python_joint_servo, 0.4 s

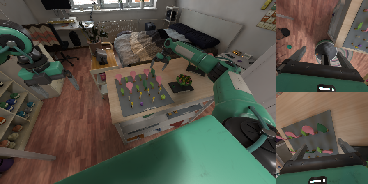R joints 75 54 -71 68 96 -84 22, 707 -425 973, 7 32 -95, -16 -93 -32, 110. L joints 103 46 -84 116 -76 100 -108, 503 192 1142, 0 0 -100, 0 -100 0, 110. Torso joints 658. Base. Camera 137 -19 1448, 60 -24 -76, -36 -93 1
right.servo_j([1.301, 0.935, -1.234, 1.189, 1.682, -1.470, 0.383])
right.gripper.move(0.110)
left.servo_j([1.796, 0.798, -1.464, 2.017, -1.321, 1.745, -1.894])
left.gripper.move(0.110)
torso.move(0.658)
base.move(0.000, 0.000, 0.000)

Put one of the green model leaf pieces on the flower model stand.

right.servo_j([1.470, 0.801, -1.432, 1.064, 1.617, -1.568, 0.338])
left.servo_j([1.794, 0.799, -1.465, 2.019, -1.322, 1.743, -1.892])
torso.move(0.660)
